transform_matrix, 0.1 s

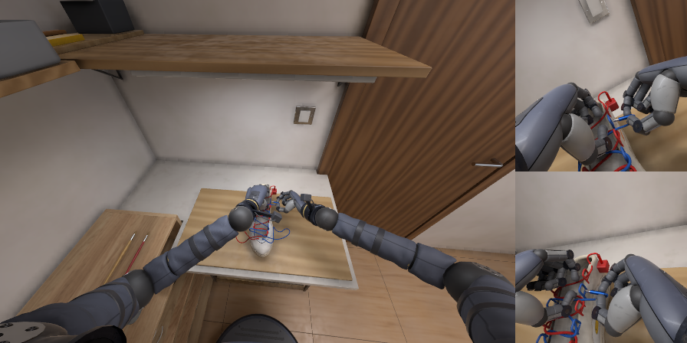R 551 -34 965, 6 82 -57, 99 -10 -3, 0, tips 17 36 106, 19 53 107, 6 43 66, -10 41 60, -21 40 54. L 556 2 982, 38 -27 -88, -91 7 -41, 5, tips 18 -32 107, 18 -62 108, 6 -43 74, -10 -40 66, -22 -39 59. Base. Camera 132 7 1560, 71 6 -70, 8 -100 0
right matrix: 0.081 0.995 0.061 0.551 0.569 -0.097 0.817 -0.034 0.818 -0.032 -0.574 0.965; gripper: 0.000; thumb: 0.017 0.036 0.106; index: 0.019 0.053 0.107; middle: 0.006 0.043 0.066; ring: -0.010 0.041 0.060; little: -0.021 0.040 0.054
left matrix: -0.177 -0.907 0.381 0.556 -0.959 0.071 -0.274 0.002 0.222 -0.414 -0.883 0.982; gripper: 0.005; thumb: 0.018 -0.032 0.107; index: 0.018 -0.062 0.108; middle: 0.006 -0.043 0.074; ring: -0.010 -0.040 0.066; little: -0.022 -0.039 0.059
base: 0.000 0.000 0.000

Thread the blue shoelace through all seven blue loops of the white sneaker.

right matrix: 0.078 0.995 0.063 0.552 0.517 -0.095 0.850 -0.031 0.852 -0.034 -0.522 0.966; thumb: 0.017 0.038 0.105; index: 0.019 0.051 0.106; middle: 0.006 0.043 0.067
left matrix: -0.175 -0.911 0.373 0.555 -0.959 0.071 -0.275 0.002 0.224 -0.406 -0.886 0.982; gripper: 0.006; thumb: 0.018 -0.032 0.106; index: 0.019 -0.061 0.108
